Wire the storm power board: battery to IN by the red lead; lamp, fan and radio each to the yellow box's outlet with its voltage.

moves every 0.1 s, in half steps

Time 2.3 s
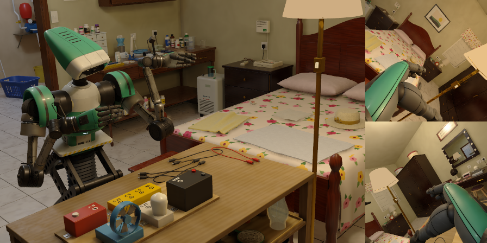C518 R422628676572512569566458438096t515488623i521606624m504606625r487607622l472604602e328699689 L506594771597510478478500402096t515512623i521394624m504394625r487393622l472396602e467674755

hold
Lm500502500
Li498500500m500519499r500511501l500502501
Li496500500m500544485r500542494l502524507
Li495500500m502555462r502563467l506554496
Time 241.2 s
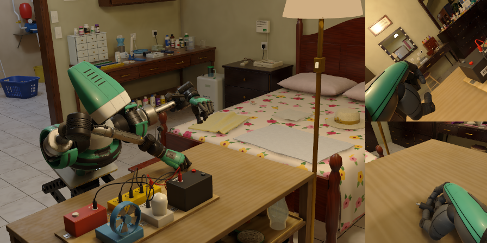C518 R489710718523583551591500459000t518538604i518560606m507545562r490543556l478542551e394635656 L516652700523584451463554576011t518472606i517435608m507457574r490460566l478461560e491658820

R497468500e487506484
R499444492t502515492i503484492e477506477
R496434478t501510495i502488495r499501499e470502476 L498500499501502498500
R488418469501498498500t500506498i501492497l500501499e451486475 L494492488500504493500
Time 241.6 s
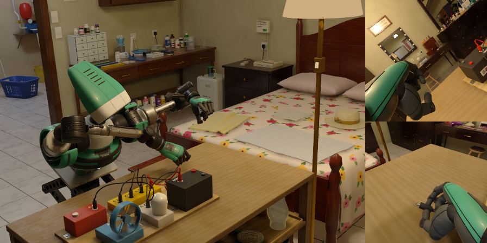C518 R488699715523583551591500459000t518538605i518560608m507545562r490543556l478542551e390636652 L516652700524584451465554576011t518472606i517435608m507457574r490460566l478461560e491658820

R475410465501494496500e440478477 L486486475500508486500e508494481
R463406459497490493500e428482474 L477486464502512480500e514494473
R457412453496488492500t501509495i502490494l500499501e424494469 L473490454503516475500e516494467
R451416448493486493500t502511493i503488493e423504467 L472490446501518471500
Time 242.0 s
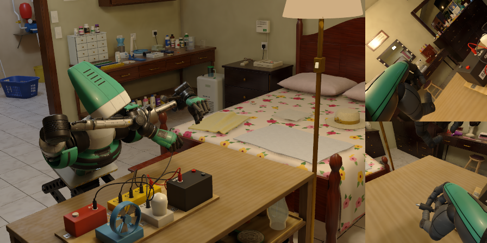C518 R481680706524583551593495465000t517537605i518560608m507545562r489544555l478542550e376633647 L512649692532580450481558579011t518472606i517435608m507457574r490460566l478461560e493656815

R449420444490484490500t502513492i503487492e424512469 L470492442500520468500
R445424439488484489500t502515492i502485491l501500500 L466494441501522467500
R444430434486482488500t502516491i501483490 L464494440501522467500
R443436428484480488500t503516491i500483489 L465496439501520467500
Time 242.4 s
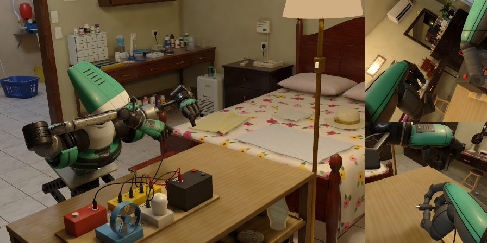C518 R470665692525585546596484477000t516539604i522560607m507545562r489544556l478542551e359637640 L506647679542572445507558581011t518472606i517435608m507457574r490460566l478461560e496652807

R444442424480480486500i498483489e432536479 L468498438501520467500
R445446422479480485500t505516491e434532485 L469498439501522467500
R443450421477478484500e438536488 L467498440501522467500
R446456418474478484500e444538490 L467498440501520467500
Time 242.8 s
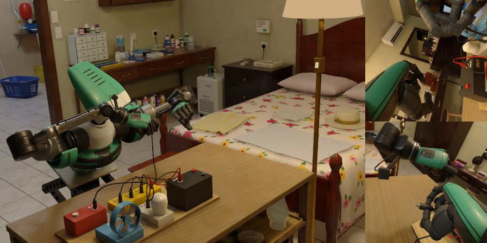C518 R458654676530588536595470495000t517539604i520560607m507545562r489544556l478542551e345644637 L500647666550562440532551579011t518472606i517435608m507457574r490460566l478461560e497648796

R447462416474478484500e453534494 L467500440501520467500
R450468415472478485500 L468498438501520467500
R451474417472478485500 L469500439501520467500
R454478416472480485500 L469500439501522467500e493480448
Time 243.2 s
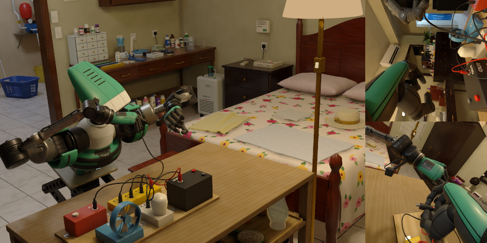C518 R448648657536590523590460516000t517538604i520560607m507545562r489544556l478542551e336651636 L493646653554551433555539574011t518472606i517435608m507457574r490460566l478461560e497644785

R456482417472480485500 L469502439501522467500e488476448
R457486418472480485500t504513494i502486492 L467498440501520467500
R460490418472480485500t503508497i500490495m500501499r500500499l500500499 L467500440501520467500
R463494417472480485500t503506498i501492497 L469502439501520467500
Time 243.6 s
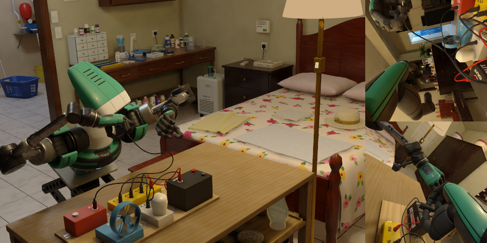C518 R440645639544589510582456537000t519538605i518560608m507546562r489544555l478542550e331656636 L487646639555539426573522565011t518472606i517435608m507457574r490460566l478461560e494640774

R464498419470480486500m500500501e489510502 L469502439501522467500
R466502420469480485500l500500501e493508503 L469502439501522467500
R467502423469480485500e499508502 L471500440501520467500
R469510419470480486500e504510498 L471506440503520468500
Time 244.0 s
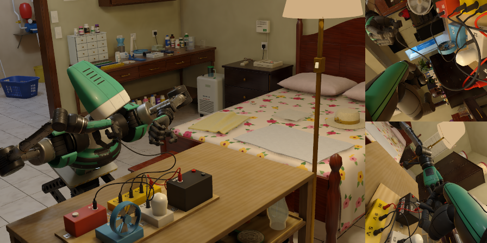C518 R433645622553585498570458557001t519537605i518560608m507545563r490543555l477542551e330659636 L481646626551528419584502554011t518472606i517435608m507457574r490460566l478461560e490638761

R473512417470480486500t501509496i502491495r500500501 L472502439501522467500
R473514420470480486500l501500500 L471500440500522466500
R474518423469480488500t500508496 L471504440500520466500
R477520422469480488500i501492495 L471502440501520467500
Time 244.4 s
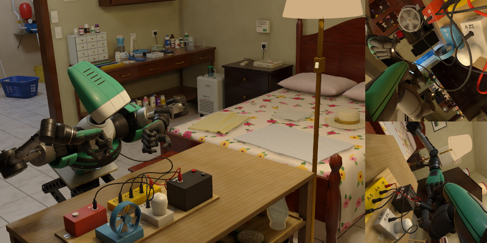C518 R428648605562578489556465575000t519537605i518560608m507545563r490543556l478542551e332660634 L474646613543518412590480540011t518472606i517435608m507457574r490460566l478461560e487646746

R481526420469482488500t500509496i501491495 L474504440503520465500
R485532421469482488500t501511495i502489494 L476506441503520465500
R485538424469480488500t502512494i503487493e533496494 L474508443501520467500
R489544426469480488500t501510495i502489494 L477508449501518471500
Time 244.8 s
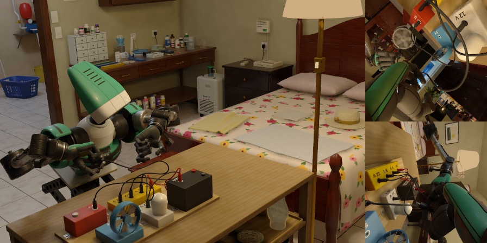C518 R425655588571569483542478588000t519538605i520560608m507545563r490543556l478542551e339661633 L469648600533511406587458526011t518472606i517435608m507457574r490460566l478461560e478652732

R493550427468480487500t501509495i501490494m500500499 L480510456501516474500e442504454
R501564432468480490500t501510495i501489494 L484510467501512478500e451500465
R507572441470482491500t502512494i503487493 L487514476499508484500e465500473
R514580459476486493500t502514492i503486491 L494512488499504492500e483506486
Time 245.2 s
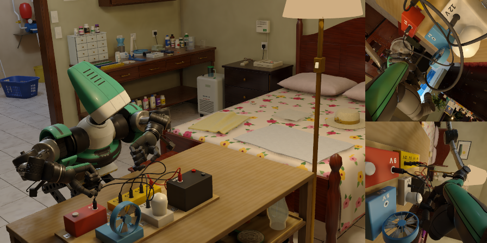C518 R425669574579558480528495596000t519538605i520560608m507545562r490543556l478542551e351662631 L465651594527508404583447519011t518472606i517435608m507457574r490460566l478461560e468653724

R521576478485490494500t502516491i502484490m500500501 Le495500494
R517564497492494497500t502515491 L499498502500500500500
R513552506t502512494i501486492
R508528506t501508497i500490495m500500499r500500499 L500498500
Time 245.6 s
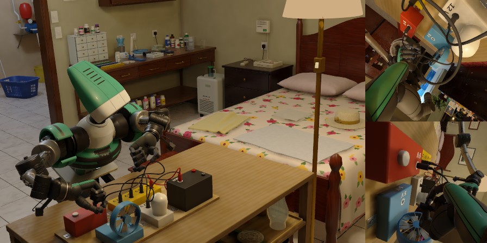C518 R429682574581556481524499597000t518538605i521560608m507545563r490543556l478542551e353667631 L465651593526508404582446518011t518472606i517435608m507457574r490460566l478461560e467653723

Rt501506498i499492496
Rt501507497
hold
hold
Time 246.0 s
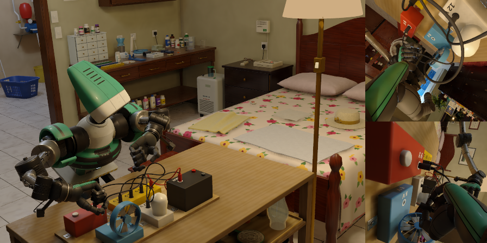C518 R429682574581556481524499597000t518537605i518560608m507545562r490543555l478542550e352667631 L465650593526507404582446518011t518472606i517435608m507457574r490460566l478461560e467653723

hold
R499498502
hold
R497498500
hold
